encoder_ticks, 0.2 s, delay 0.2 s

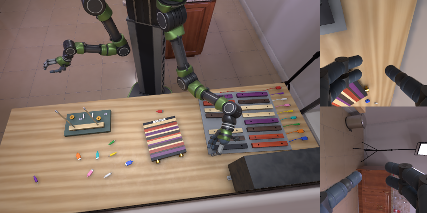R joints 50 -20 135 0 -80 0, 359 -550 968, 62 -74 -26, 17 -20 97, 34, tips 0 -26 146, 12 25 146, -12 25 146. L joints 53 26 91 53 -69 148, 566 613 992, 51 -19 -84, 85 24 47, 33, tips 0 26 145, 12 -25 146, -12 -25 146. Torso joints 608. Base. Camera 878 431 1923, -45 -15 -88, -32 95 0
2618,1822,3582,2049,1139,2044,34,0,-26,146,12,25,146,-12,25,146,2655,2339,3082,2656,1262,3727,33,0,26,145,12,-25,146,-12,-25,146,608,0,0,2048

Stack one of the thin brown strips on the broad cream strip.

2618,1822,3582,2049,1139,2045,34,0,-26,145,12,24,146,-12,24,146,2692,2360,3073,2351,1118,3754,33,0,26,145,12,-25,146,-12,-25,146,608,0,0,2048
